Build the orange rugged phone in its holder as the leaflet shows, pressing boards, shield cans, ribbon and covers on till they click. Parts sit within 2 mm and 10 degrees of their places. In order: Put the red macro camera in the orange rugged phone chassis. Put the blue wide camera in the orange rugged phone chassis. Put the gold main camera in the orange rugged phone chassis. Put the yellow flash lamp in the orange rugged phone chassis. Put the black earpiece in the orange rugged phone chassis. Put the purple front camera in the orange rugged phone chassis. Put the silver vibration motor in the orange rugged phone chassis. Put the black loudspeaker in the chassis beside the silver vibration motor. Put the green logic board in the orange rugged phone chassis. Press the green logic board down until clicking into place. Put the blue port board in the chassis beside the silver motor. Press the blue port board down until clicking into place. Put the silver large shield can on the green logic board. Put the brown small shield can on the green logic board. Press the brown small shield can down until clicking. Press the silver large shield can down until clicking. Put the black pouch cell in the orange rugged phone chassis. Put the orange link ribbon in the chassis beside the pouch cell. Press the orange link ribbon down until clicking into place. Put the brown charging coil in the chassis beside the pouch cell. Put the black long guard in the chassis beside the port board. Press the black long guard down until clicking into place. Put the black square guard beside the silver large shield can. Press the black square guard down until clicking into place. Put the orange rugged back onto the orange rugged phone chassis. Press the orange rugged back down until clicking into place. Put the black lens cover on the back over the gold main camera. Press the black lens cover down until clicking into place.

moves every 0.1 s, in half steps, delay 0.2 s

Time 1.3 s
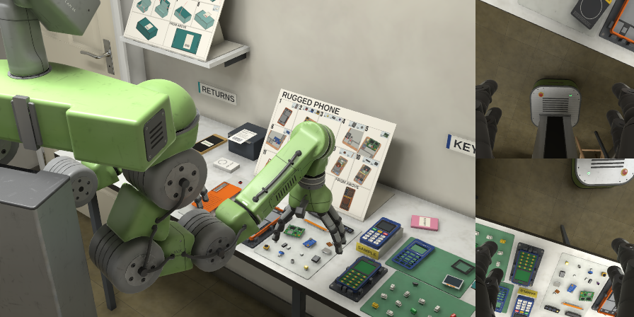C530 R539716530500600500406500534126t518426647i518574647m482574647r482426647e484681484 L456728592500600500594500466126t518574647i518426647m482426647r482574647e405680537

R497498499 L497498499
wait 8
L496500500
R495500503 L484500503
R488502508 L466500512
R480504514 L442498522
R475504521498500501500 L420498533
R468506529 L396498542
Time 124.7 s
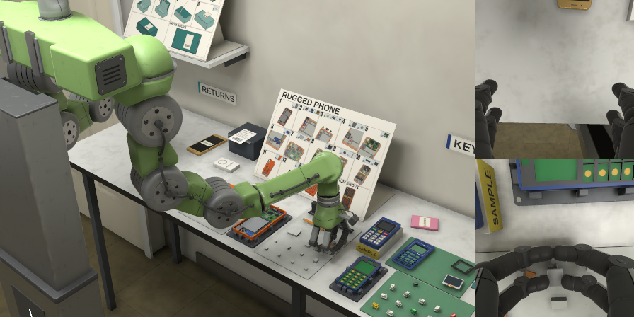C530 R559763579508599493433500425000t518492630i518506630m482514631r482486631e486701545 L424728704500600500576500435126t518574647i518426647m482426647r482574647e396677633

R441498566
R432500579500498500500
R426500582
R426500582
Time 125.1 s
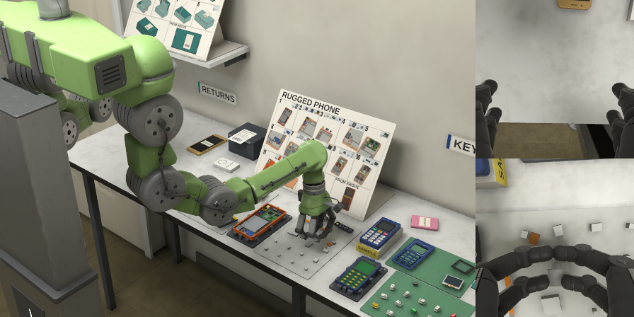C530 R549761590508599493434500425000t518492630i518506630m482514631r482486631e483701548 L423728704500600500576500435126t518574647i518426647m482426647r482574647e396677633

R426500582
R428498583500498500500
R436498572
R448498558
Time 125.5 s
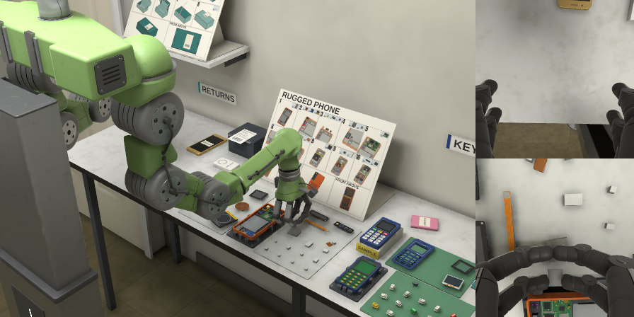C530 R534761608509599492434500425000t518492630i518506630m482514631r482486631e478702553 L423728704500600500576500435126t518574647i518426647m482426647r482574647e396677633

R463504539
R475506526
R486506512
hold
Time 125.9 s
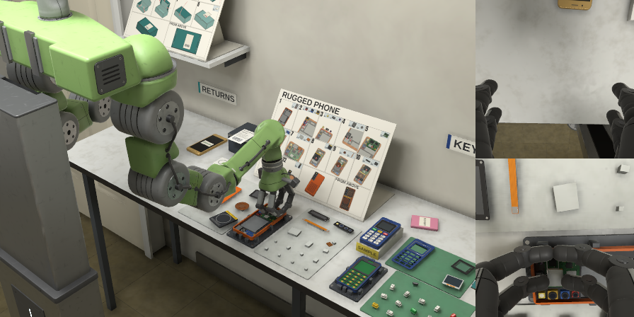C530 R524762619509599492435500424000t518492630i518506630m482514631r482486631e476701559 L423728704500600500576500435126t518574647i518426647m482426647r482574647e396677633

hold
hold
hold
R500504497
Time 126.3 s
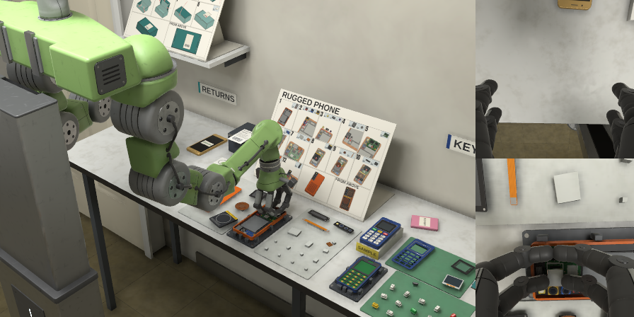C530 R523763620509599492435500424000t518492630i518506630m482514631r482486631e475701560 L423728704500600500576500435126t518574647i518426647m482426647r482574647e396677633

R501508496
R501508496
R501506499
Rt500499500i500501500m500497499r500503499
Rt500495500i500507500m500500499r500500499
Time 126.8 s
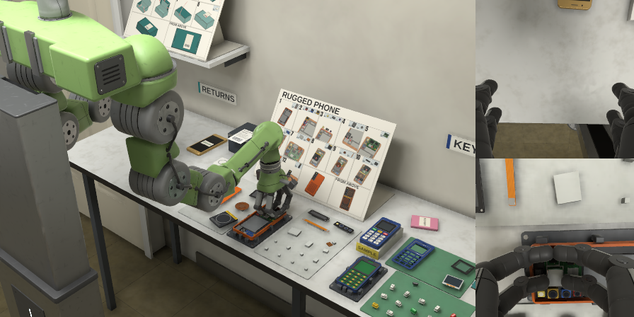C530 R523764620509599493435500424000t518492630i518506630m482514631r482486631e476701560 L423728704500600500576500435126t518574647i518426647m482426647r482574647e396677633

Rt500492501i500510501m500502500r500498500
Ri500509501
Rt500496500m500502500r500498500
hold
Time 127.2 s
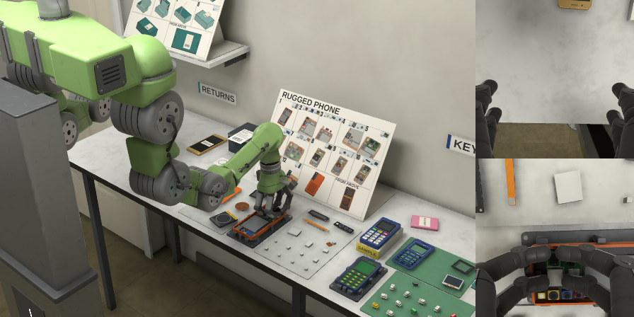C530 R523764620509599493435500424008t518487630i518511630m482515631r482486631e476701560 L423728704500600500576500435126t518574647i518426647m482426647r482574647e396677633

hold
hold
R500494497
R500488497
R500480497
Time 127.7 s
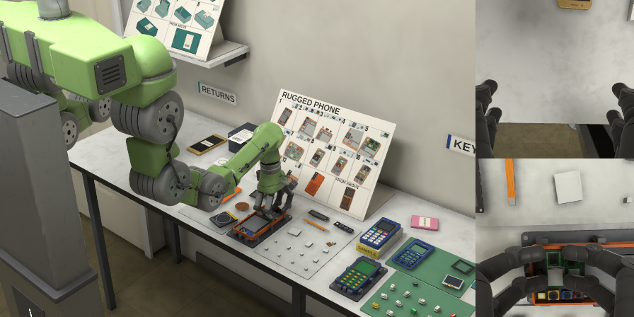C530 R523764620509599493435500424017t518484630i518516631m482517631r482484631e476701560 L423728704500600500576500435126t518574647i518426647m482426647r482574647e396677633

R499476499
R499474499
R500476497
R500484497
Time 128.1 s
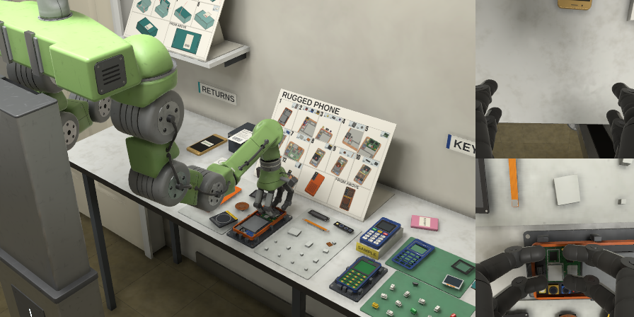C530 R523761620509599493435500424017t518484630i518516631m482517631r482484631e476701560 L423728704500600500576500435126t518574647i518426647m482426647r482574647e396677633

hold
hold
hold
hold
R512498490498488496500i500501500r500499500
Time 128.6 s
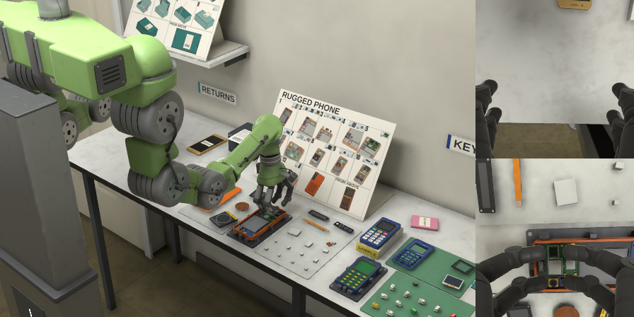C530 R523758620509599493435500424017t518484630i518516631m482517631r482484631e476700560 L423728704500600500576500435126t518574647i518426647m482426647r482574647e396677633

R529498478497476494500
R548500463494458489500
R565500451492444485500
R576500439492434482500
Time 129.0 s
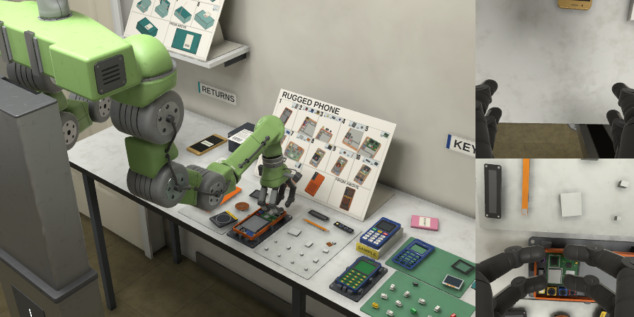C530 R527758618512599492444500417018t518483630i518517631m482517631r482483631e476700559 L423728704500600500576500435126t518574647i518426647m482426647r482574647e396677633

R583498438494428480500
R585500435496426477500
R585500435499426477500
R581506436504430479500
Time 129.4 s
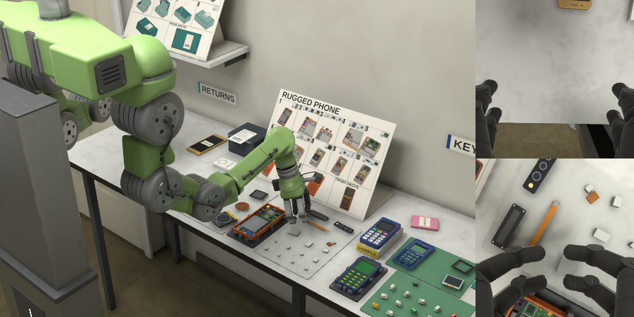C530 R544758606527596497489500401018t518483630i518517631m482517631r482483631e475702552 L423728704500600500576500435126t518574647i518426647m482426647r482574647e396677633

R573512442505436480500
R556516454504452484500
R540516469502466489500
R519510485503482494500
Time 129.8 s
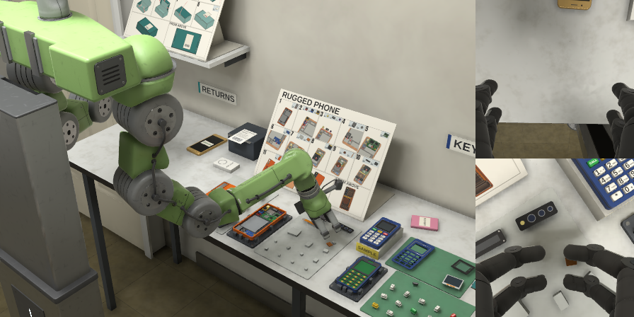C530 R560760594538591515536500407018t518483630i518517631m482517631r482483631e473705542 L423728704500600500576500435126t518574647i518426647m482426647r482574647e396677633

R505502494
hold
hold
hold
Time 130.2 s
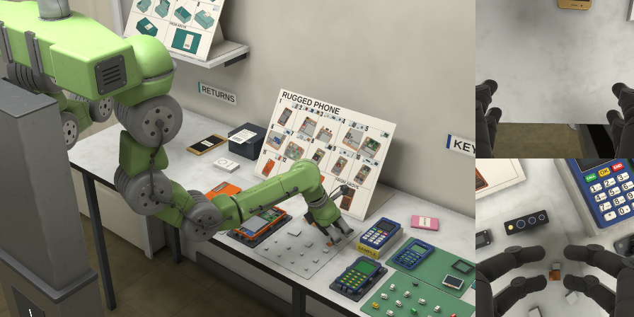C530 R564762592539590521547500412018t518483630i518517631m482517631r482483631e474706539 L424728704500600500576500435126t518574647i518426647m482426647r482574647e396677633

hold
R499508499
R499518499500498500500
R497524500
R500520500
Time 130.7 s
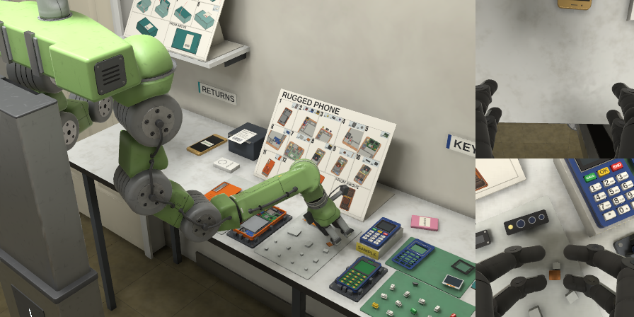C530 R564762592539590520546500411018t518483630i518517631m482517631r482483631e473707539 L423728704500600500576500435126t518574647i518426647m482426647r482574647e396677633

R499514499
R499510499t500503500i500497500m500497500r500503500
Rt500505500i500495500m500495500r500505500
R499500499i500495500m500495500r500505500
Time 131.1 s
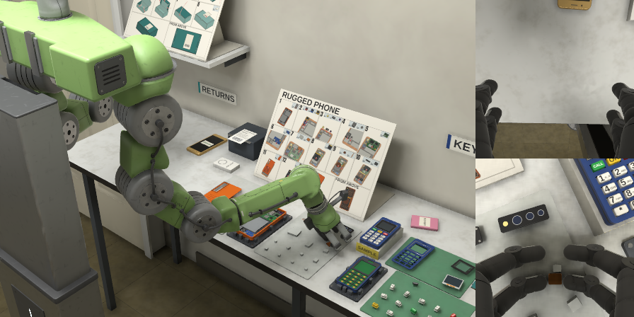C530 R564767592538590521547500412018t518483630i518517631m482517631r482483631e474707539 L423728704500600500576500435126t518574647i518426647m482426647r482574647e396677633

Rt500504500i500494500m500495500r500505500
Rt500503500i500494500m500499500r500501500
Rt500503500i500494499r500500499
Rt500503500i500494499r500500499
